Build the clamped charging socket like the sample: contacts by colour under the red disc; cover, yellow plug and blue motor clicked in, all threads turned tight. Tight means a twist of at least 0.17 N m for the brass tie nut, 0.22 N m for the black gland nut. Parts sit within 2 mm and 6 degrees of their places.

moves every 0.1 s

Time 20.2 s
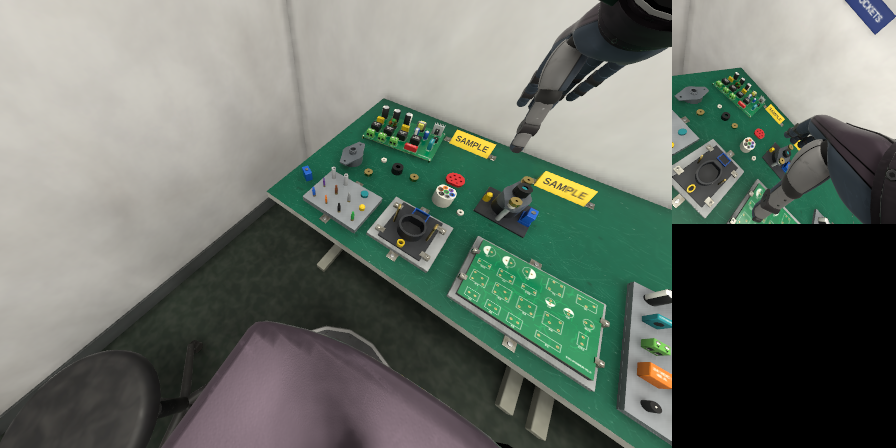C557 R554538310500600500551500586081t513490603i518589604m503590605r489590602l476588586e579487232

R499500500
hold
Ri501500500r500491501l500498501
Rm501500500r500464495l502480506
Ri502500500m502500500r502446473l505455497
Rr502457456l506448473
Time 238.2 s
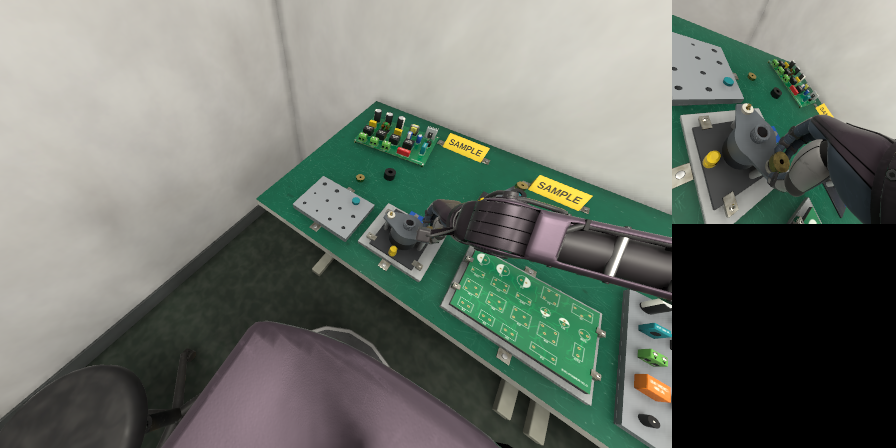C557 R549601309500600500513500599023t512520604i520556605m505555605r491536547l482535543e604549251

Rt501497500r500498503l500499503
Rr500499505l500500504
Rr500499504l501499504
Rr500500502l500500502
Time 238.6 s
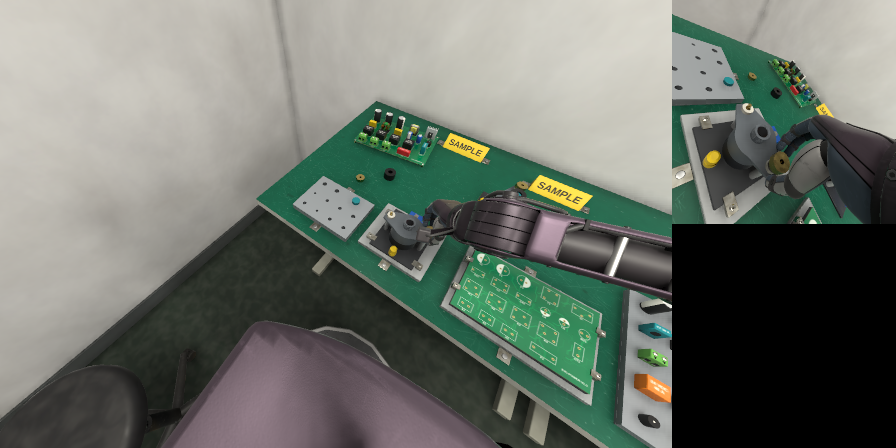C557 R549601309500600500513500599032t512517604i520562605m505562605r492534552l482534547e604549251

Rr500500502l500500501
Rl500500501
Rr500500502
R499499501r500500502
R499498504l500500501e499494502
R499497508e498491504
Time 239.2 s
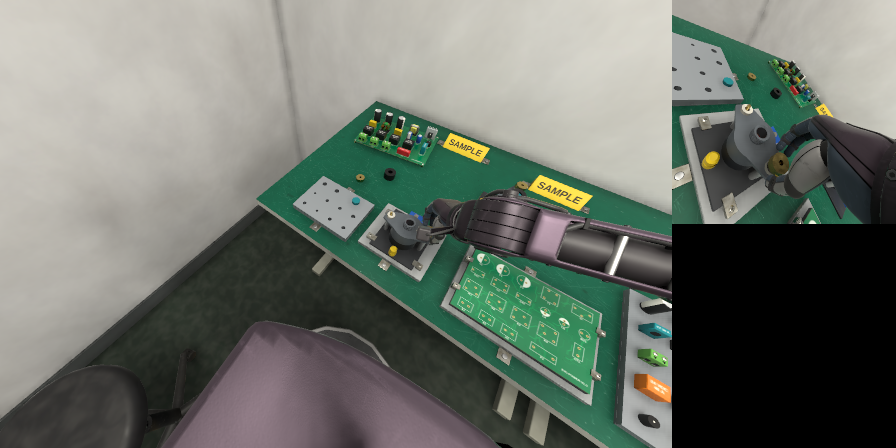C557 R549601310500600500513500599032t512517604i520562605m505562605r492534555l482534549e604548252

R495497509e494490509
R491498508l501499500e492491512
R491499510t502505500e492491512
R494499512500500500500l501499500e493491510
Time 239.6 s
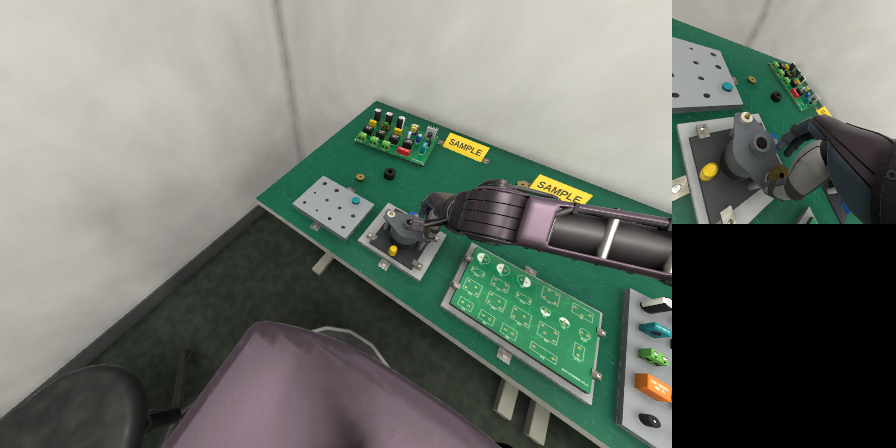C557 R547600313500600500513500599038t511511605i520562605m505562605r492534555l482533550e601544256

R500500513t502509499e495492506
R505500512t500511499e499492501
R510500508t498511498e501495497
R513500504t495509499
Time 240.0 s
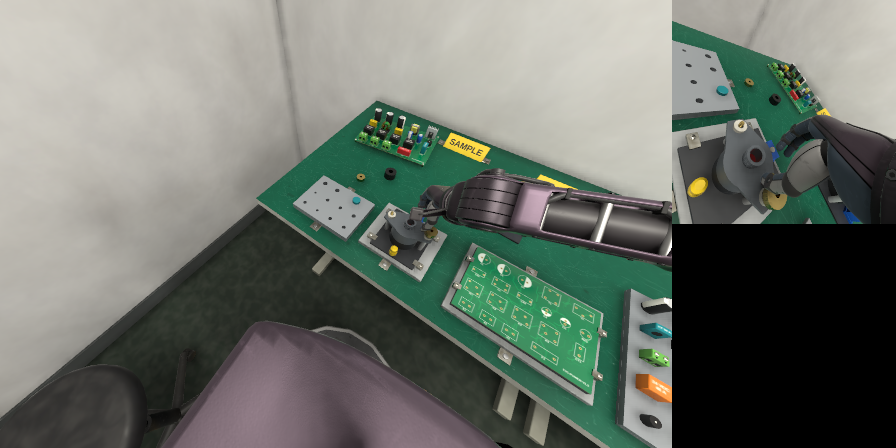C557 R548600318500600500513500599031t519518604i520562605m505562605r492534555l482533550e601541257

R514500498t493505499
R512501493t492500500
R507501489t493496500
R502501487t494493501
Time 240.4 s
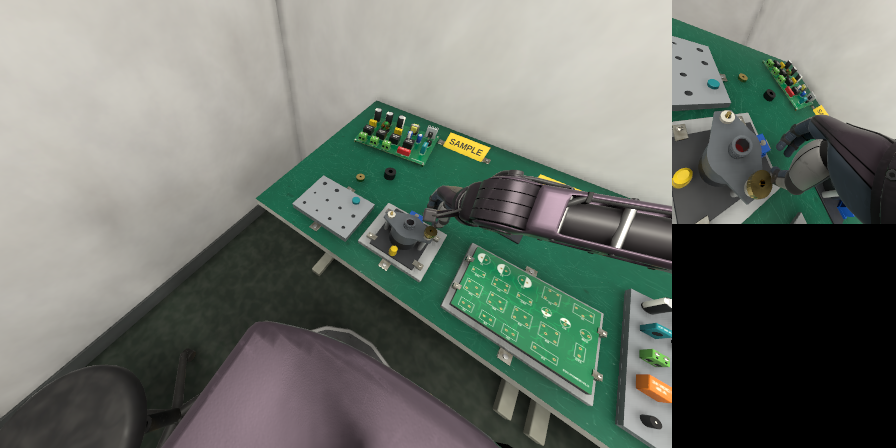C557 R552600316500600500513500599023t511526603i520562605m505562605r492534555l482533550e603541253

R496500488t497492501
R491500490t500491502
R488500494t502493501
R486500498t504495501
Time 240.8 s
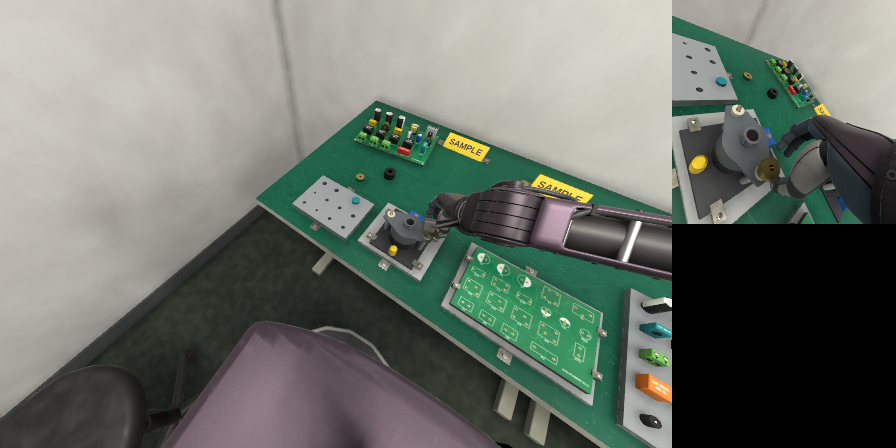C557 R550600312500600500513500599032t506517604i520562605m505562605r492534555l482533550e603541252

R486500503t506497501
R488500507t508500501
R493499511t509503501
R498499513t507506500
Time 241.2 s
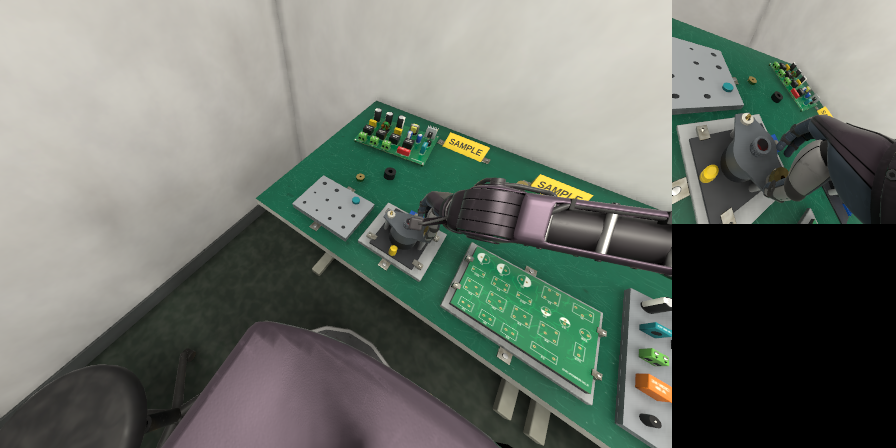C557 R546600314500600500513500599040t512509605i520562605m505562605r492534555l482533550e601541257

R503500513t505509500
R508500511t501511499e500497499
R511500506t498511499
R514499501t495509499
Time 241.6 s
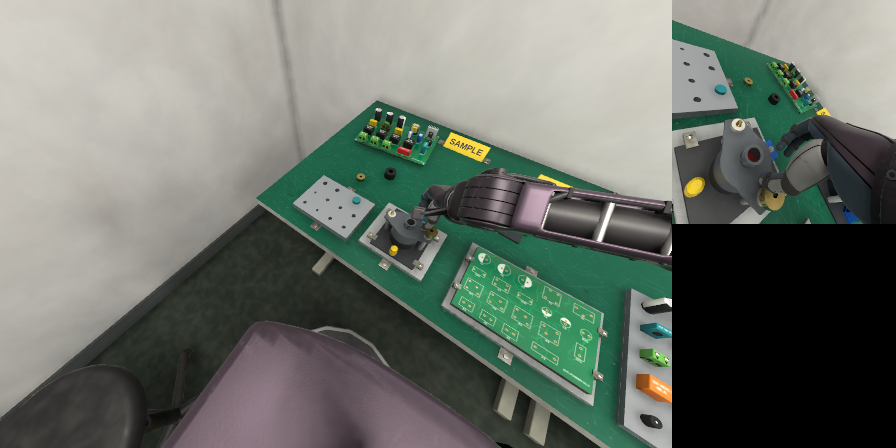C557 R549600318500600500513500599032t521517605i520562605m505562605r492534555l482533550e601540257

R513500495t492505499
R510501491t490500500
R505501488t489495500
R500501487t491490501
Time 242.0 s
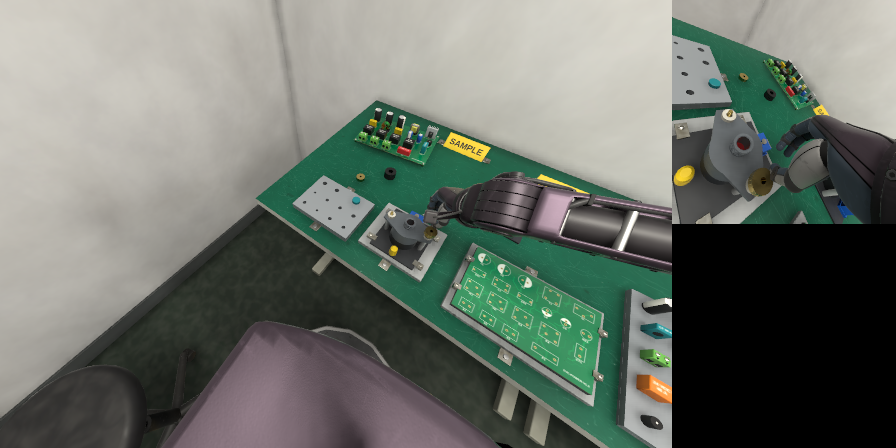C557 R552600315500600500513500599020t513529602i520562605m505562605r492534555l482533550e603541252

R494501488t494487502
R489501490t498486502
R486500496t501487502
R486500501t505491501
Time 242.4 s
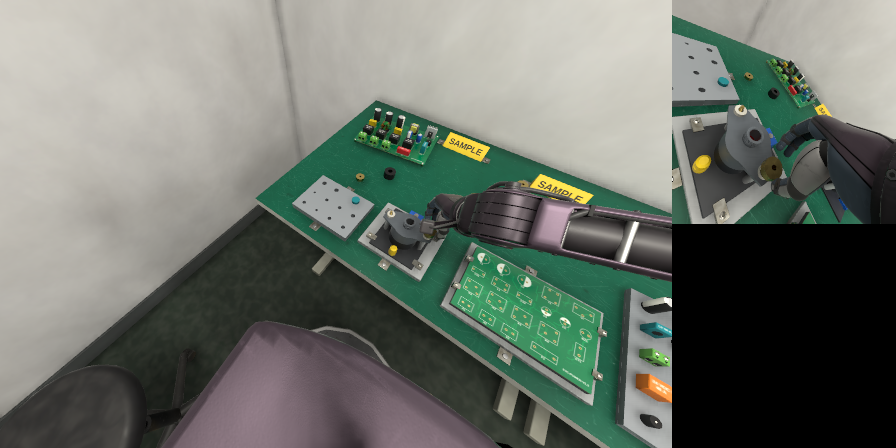C557 R549600312500600500513500599034t505515604i520562605m505562605r492534555l482533550e602541253

R488500506t506496501
R492500510t506500501
R497499512t505503501
R502499512t503506500
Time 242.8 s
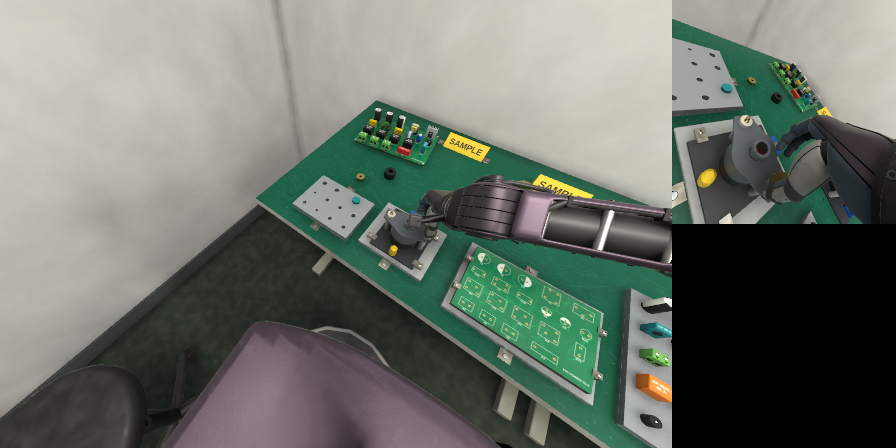C557 R546600315500600500513500599043t512506605i520562605m505562605r492534555l482533550e600541257

R506500510t502510500
R510500508t499513499e502496496
R513500503t496514499
R514500498t492514499
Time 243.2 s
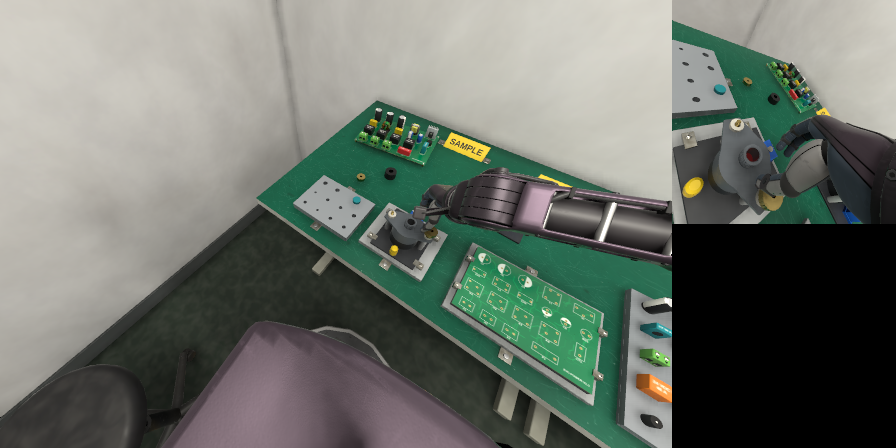C557 R549600318500600500513500599035t524514605i520562605m505562605r492534555l482533550e601540256

R513501493t491509499
R509501488t488502500
R502502486t488495500
R496501487t489490501
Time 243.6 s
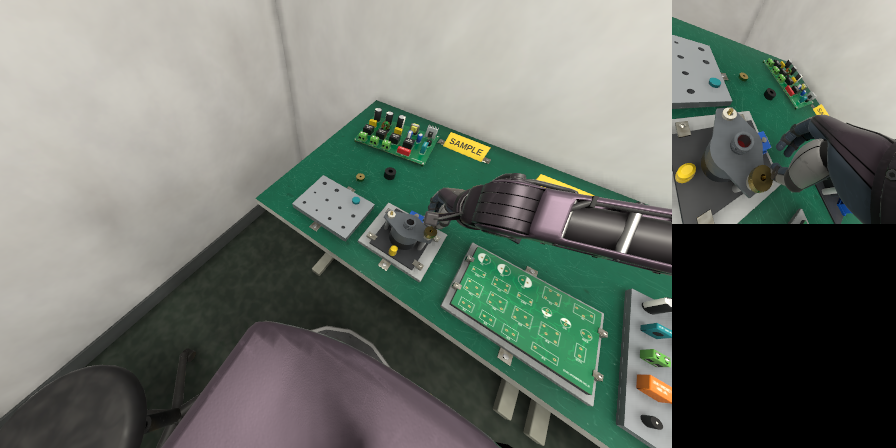C557 R552600315500600500513500599019t512530602i520562605m505562605r492534555l482533550e603540252

R491501489t493487502
R488501492t498485503
R490501496t502487502
Rt507491502
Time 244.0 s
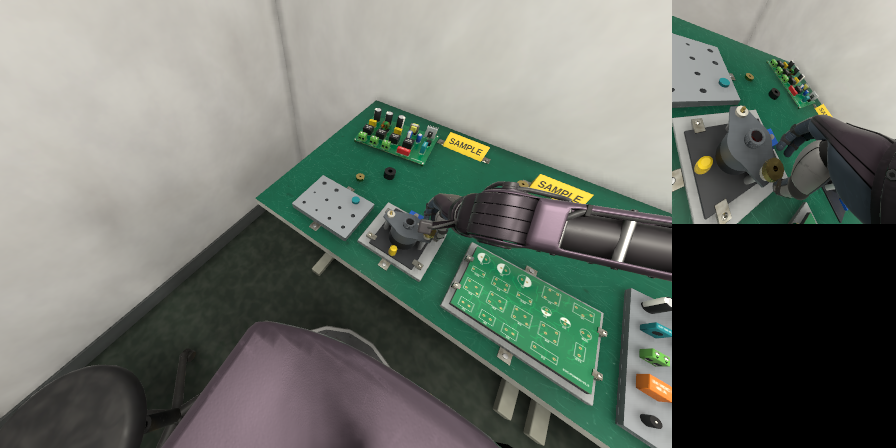C557 R549600312500600500513500599034t503515604i520562605m505562605r492534555l482533550e602541253

Rt508496501
Rt507499501
Rt504504500
R495500502t503505499
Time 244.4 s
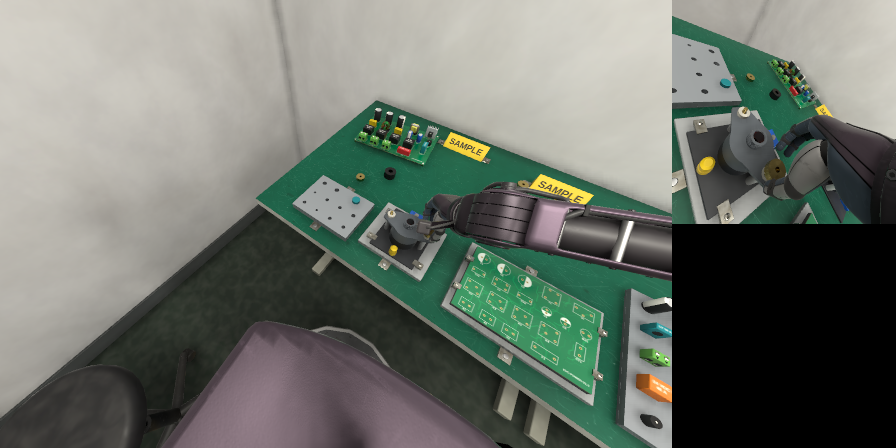C557 R549600312500600500513500599038t512512605i520562605m505562605r492534555l482533550e602541253

R491500504t502506499
R491500508t502507499
R494500511
R500500513t501508499
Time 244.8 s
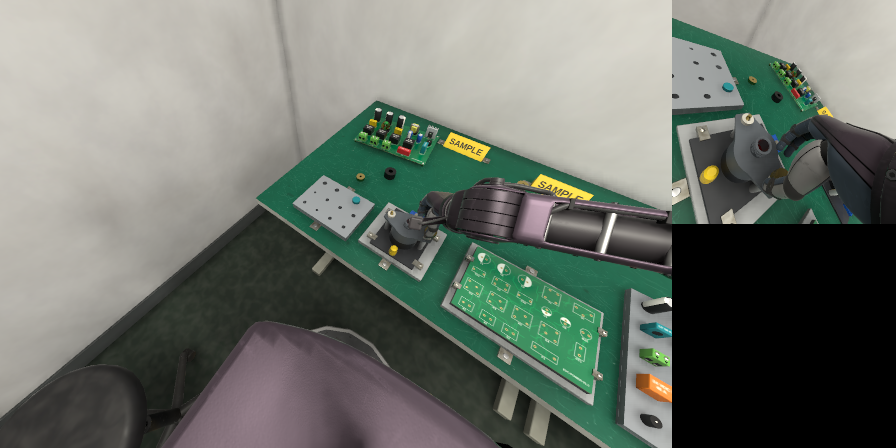C557 R546600314500600500513500599037t514512605i520562605m505562605r492534555l482533550e601541257

R504500512t499509499
R509500509t498509499
R512500505t495508499
R513500500t493505500
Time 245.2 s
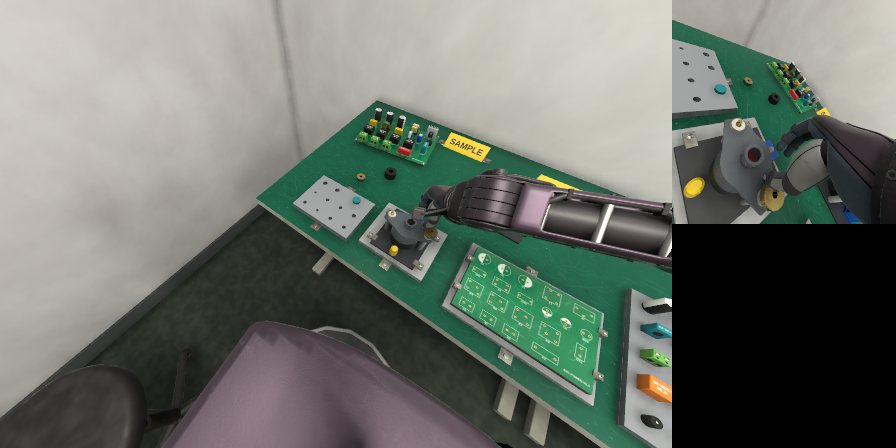C557 R549600318500600500513500599027t519522603i520562605m505562605r492534555l482533550e601541256

R512501495t491500500
R508501491t492496501e507497489
R505501488t494493501
R499501487t496490502
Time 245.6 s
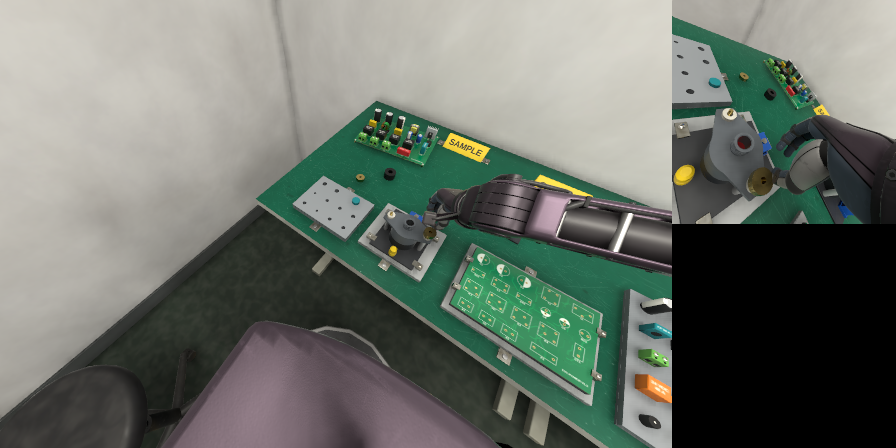C557 R552601315500600500513500599023t510526603i520562605m505562605r492534555l482533550e603541253

R495501488t499489502
R490500491t501488501
R487500495t504491501
R487500500t505495500
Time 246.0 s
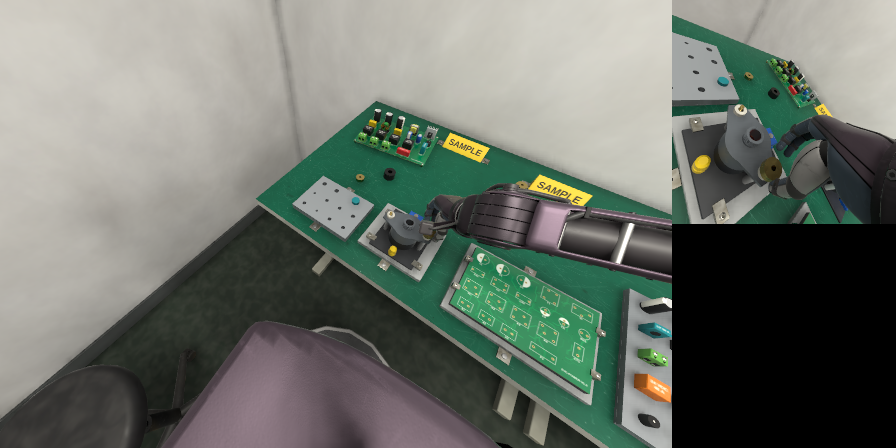C557 R550601312500600500513500599036t507513604i520562605m505562605r492534555l482533550e603542253

R488500504t506499500
R491500508t504502500
R495500510t504505500
R500500511t502505500
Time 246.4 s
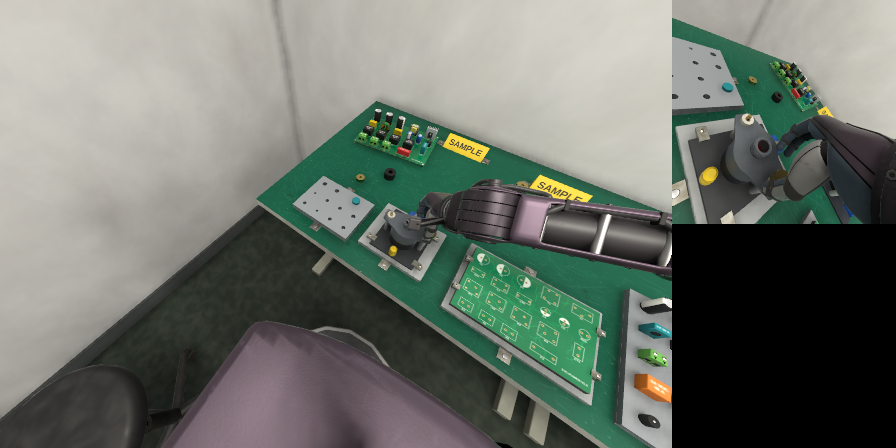C557 R546601314500600500513500599040t513509605i520562605m505562605r492534555l482533550e601542257

R504500511t501508500
R508500509t499510500
R511500506t496511499
R514500501t493510499
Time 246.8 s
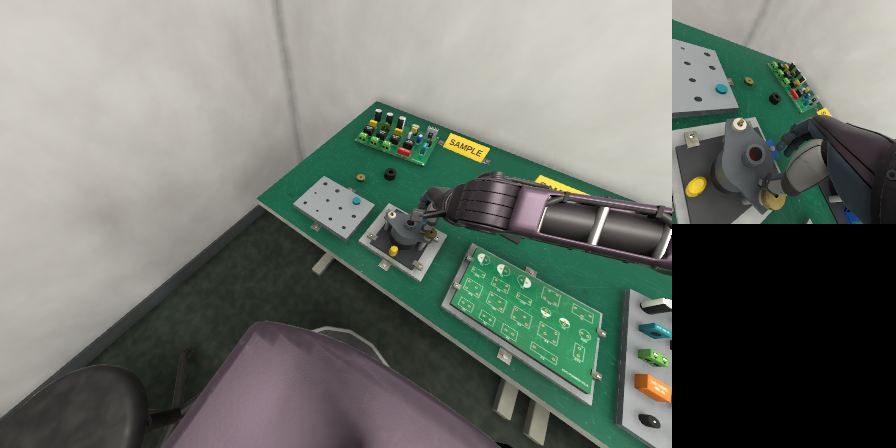C557 R549601318500600500513500599034t521515605i520562605m505562605r492534555l482533550e601542257

R514500496
R510501490t488501500
R505501487t490495500e505498490
R500501486t492491501e503498493
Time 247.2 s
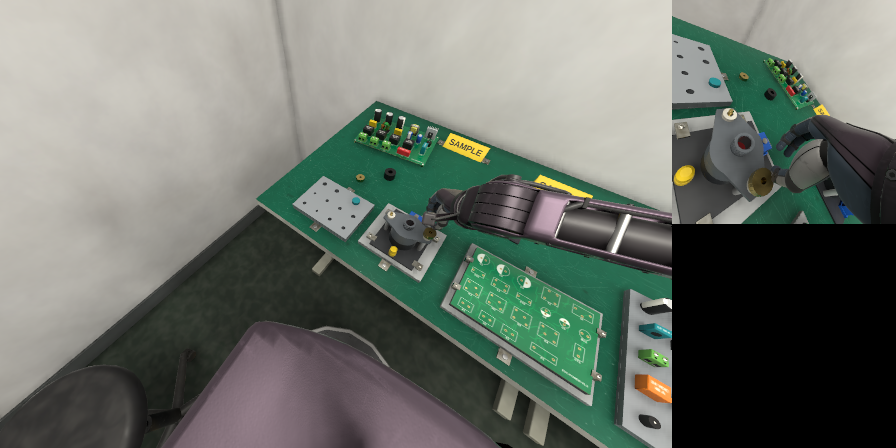C557 R552601315500600500513500599021t511528603i520562605m505562605r492534555l482533550e603542253

R495501488t496489501e501499497
R491500491t500488501
R488500494t502491501
Rt504494501
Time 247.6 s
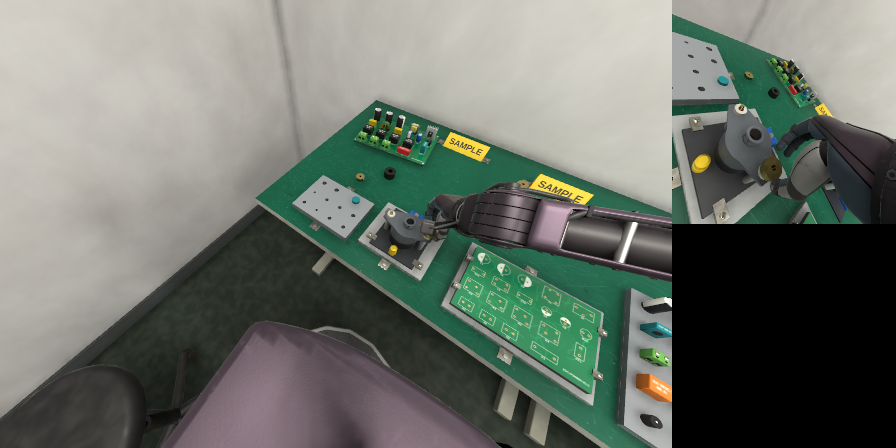C557 R550601312500600500513500599034t506515604i520562605m505562605r492534555l482533550e603541253

R496500499t506498501
Rt505501500
Rt504504500
hold
R499499502t502505500
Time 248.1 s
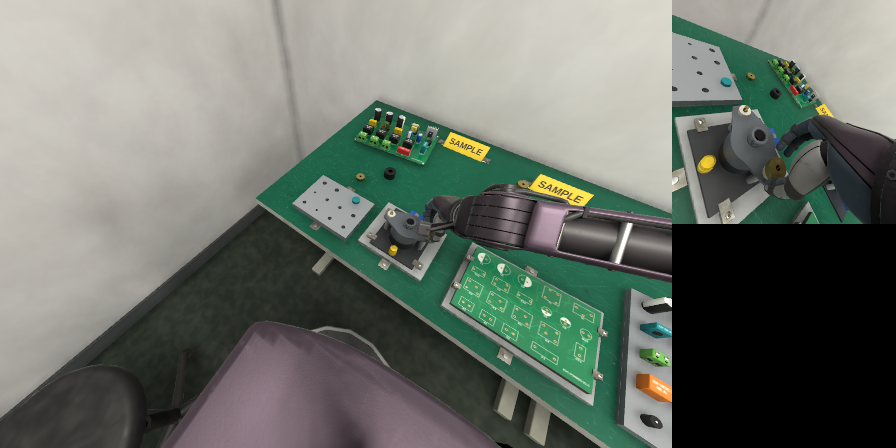C557 R549601311500600500513500599036t512513604i520562605m505562605r492534555l482533550e603541253

R498499504t502505500
R496499505t503506500
R495499505t503508500
R494500505t504510499
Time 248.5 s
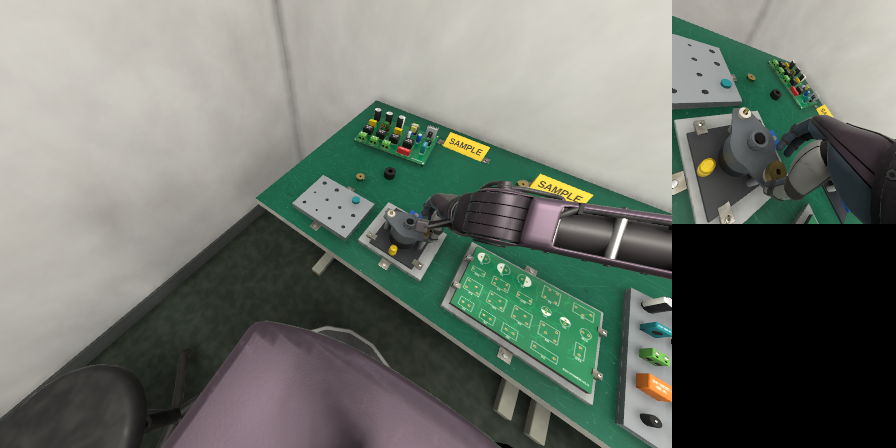C557 R548601313500600500513500599038t511511605i520562605m505562605r492534555l482533550e602541255

R495500506t504512499
R496500507t503513499
R498500508t501513498
R500500508t499513498
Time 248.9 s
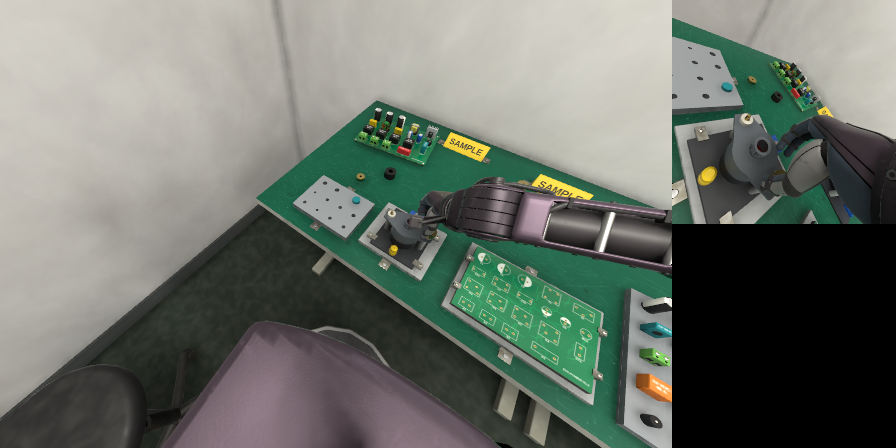C557 R547601315500600500513500599034t517515605i520562605m505562605r492534555l482533550e601541257

R502500507t497511498
R504500506t495509498
R505500505t493506499
R506500503t493502499
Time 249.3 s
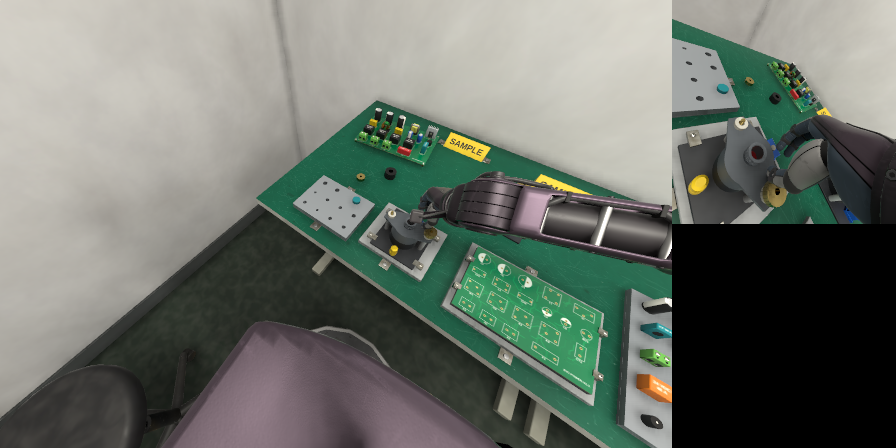C557 R548601317500600500513500599023t516526603i520562605m505562605r492534555l482533550e601541257

R506500502t494497500
R506500500t494494501
R505500498t496492501
R504500496t497491502
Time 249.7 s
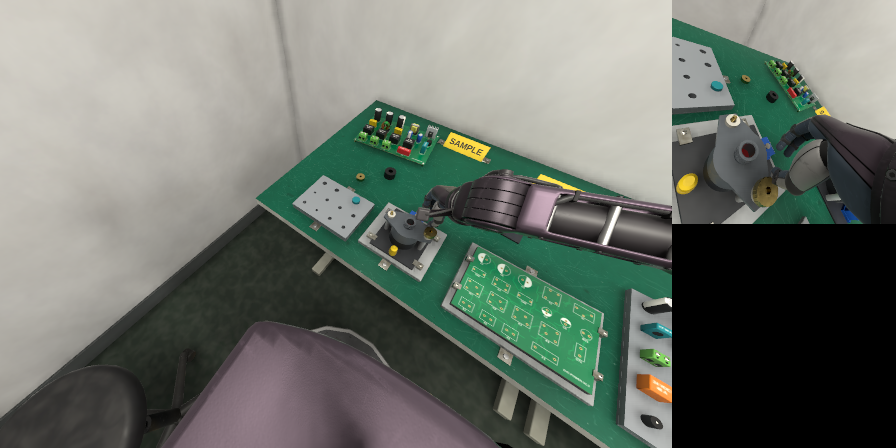C557 R550600317500600500513500599023t512526603i520562605m505562605r492534555l482533550e601541255

R504501495t497489502
R503501493t497487502
R502501492t497485502
R500501491t498483502
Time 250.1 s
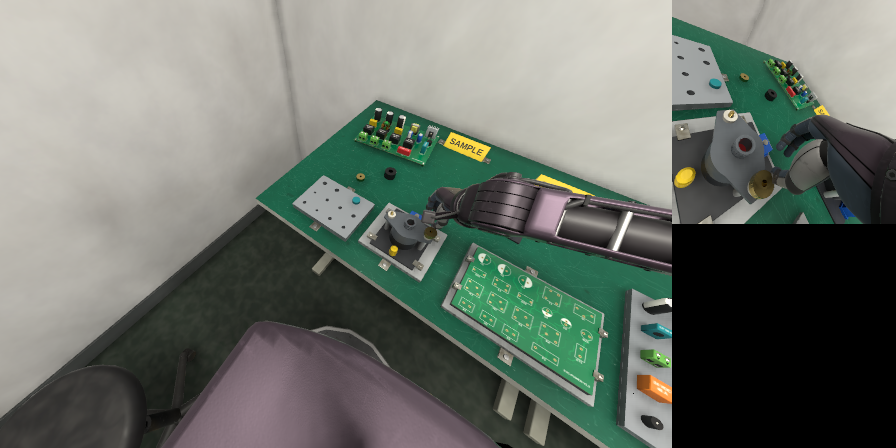C557 R552600316500600500513500599022t511527603i520562605m505562605r492534555l482533550e603541253

R498501491t498480502
R496502490t499478502
R494502490t501475502
R492502491t503473502
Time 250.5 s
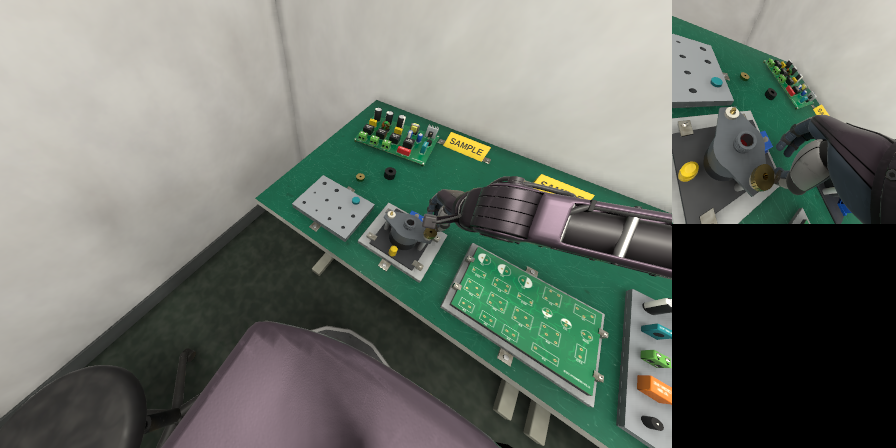C557 R552600314501600501513499599021t508528602i520562605m505562605r492534555l482533550e603541252

R490502492t505470502
R489502492t507468502
Rt510465502
Rt514463501
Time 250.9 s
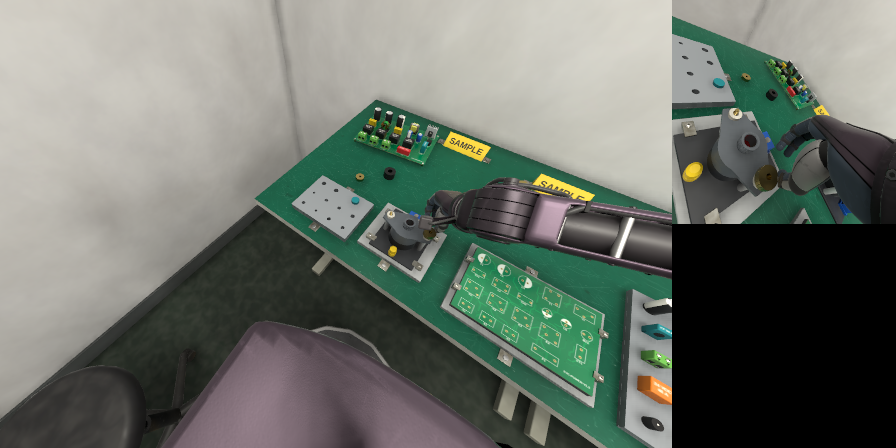C557 R550600313501600501513499599021t503528602i520562605m505562605r492534555l482533550e602541252

R498499498500500500500t517462501
Rt519461500
Rt519463498
Rt519466497
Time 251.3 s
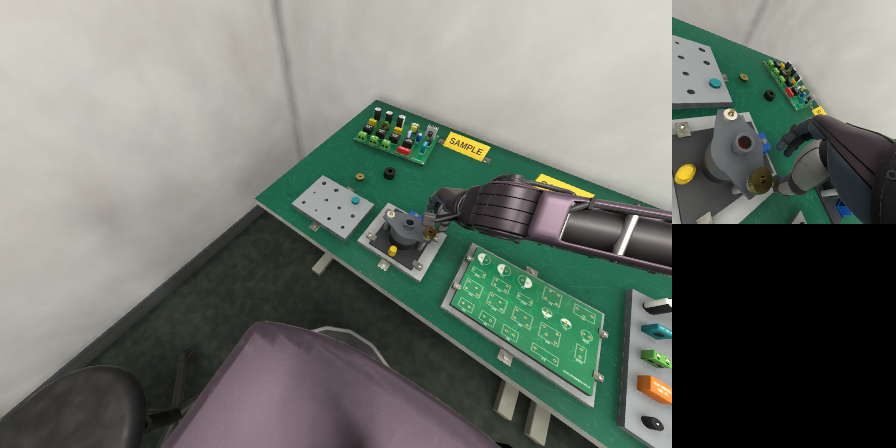C557 R551599315501600502513498599030t506519604i520562605m505562605r492534555l482533550e602541252

Rt519468497
Rt519471497
Rt518473497
Rt518474497
Rt517476498
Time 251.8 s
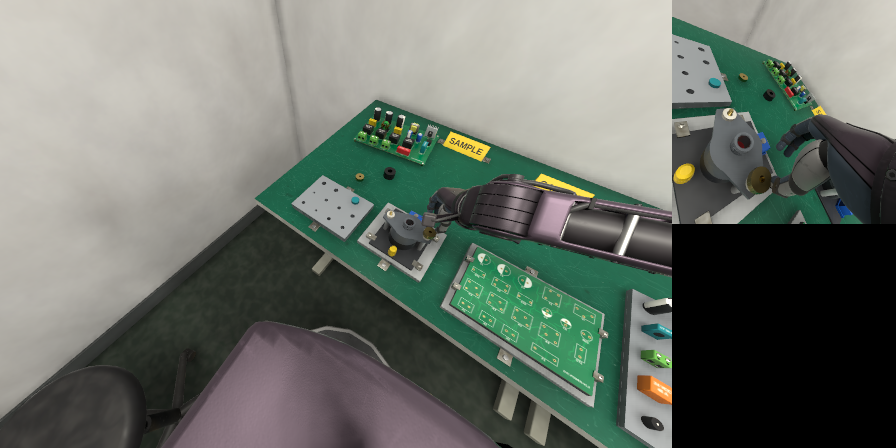C557 R551599315501600501512498599030t507519604i520562605m505562605r492534555l482533550e602541252

R493501494t515478498
R497498496t517479498
R500494497t515480499
R495492492t511482499
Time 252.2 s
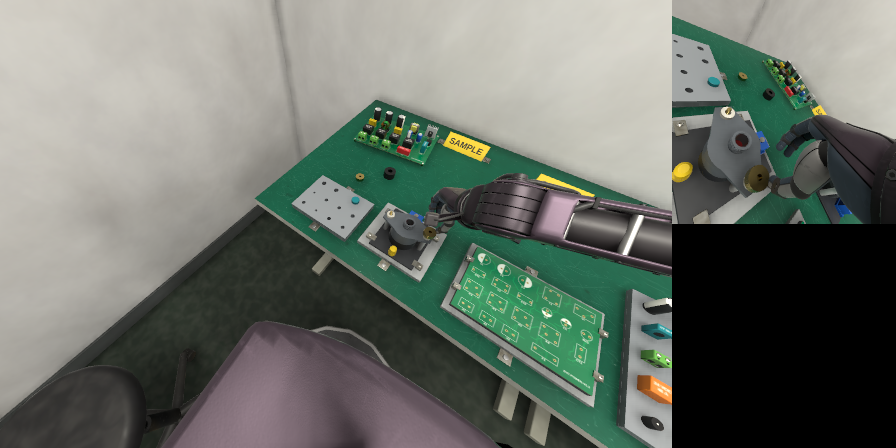C557 R552599315501600501512499599038t512511604i520562605m505562605r492534555l482533550e603541251

R488493486t508491499
R487498485t498507501
R488499486500499500500t495513501e497493502
R492500490500487500500t495513501e503492492
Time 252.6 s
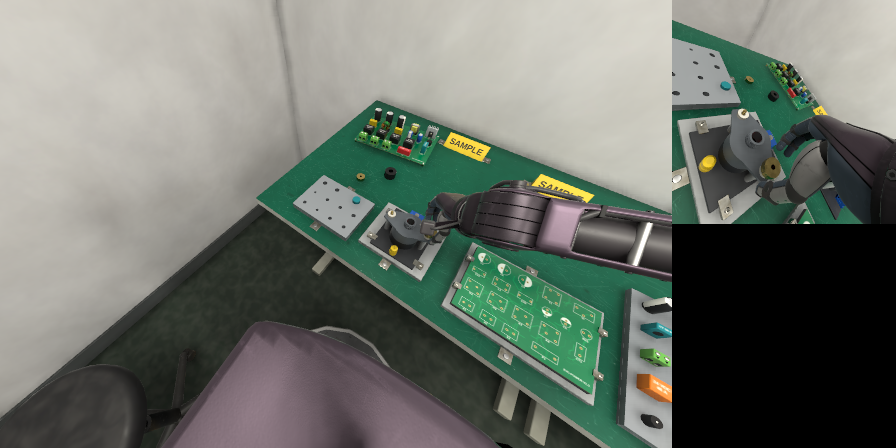C557 R548597309501600501512499599041t517508604i520562605m505562605r492534555l482533550e603539252

R495499495500475500500e508494483
R499499499500479500500t497504500e506497486
R500499500500490500500
R499500501
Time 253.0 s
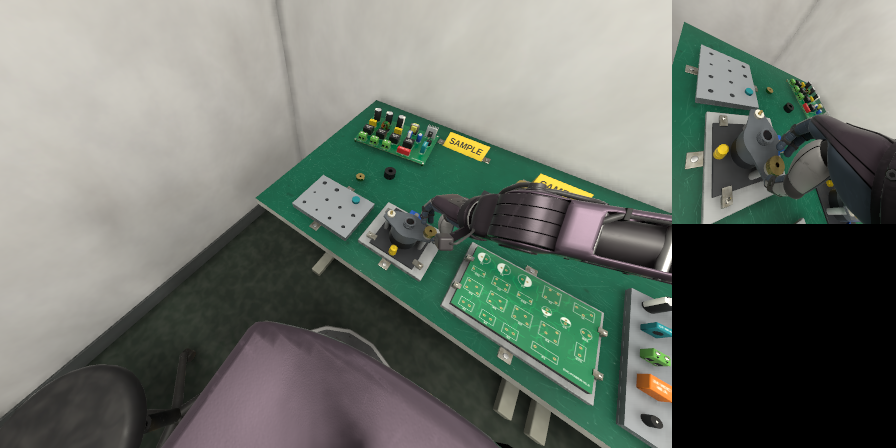C557 R548597308501600501487499599033t513516604i520562605m505562605r492534555l482533550e605537247

R499501500
R499507500
R499513499
R499511500
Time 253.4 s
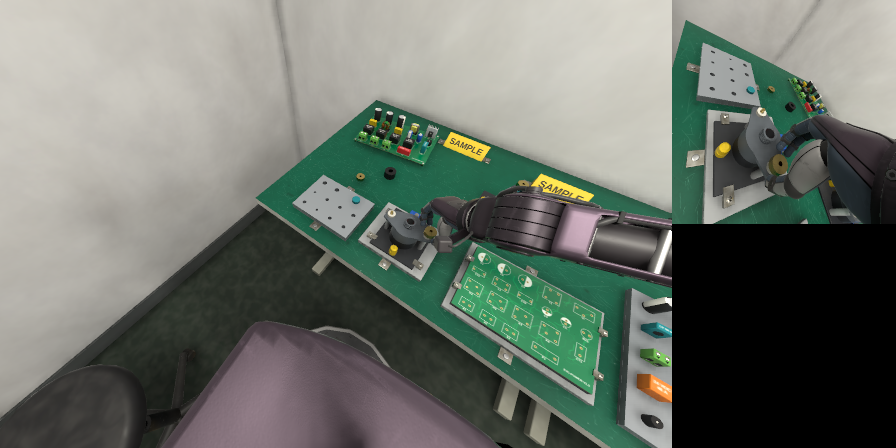C557 R548599308500600501487499599033t513516604i520562605m505562605r492534555l482533550e605539248

R499505500
hold
hold
R500499502
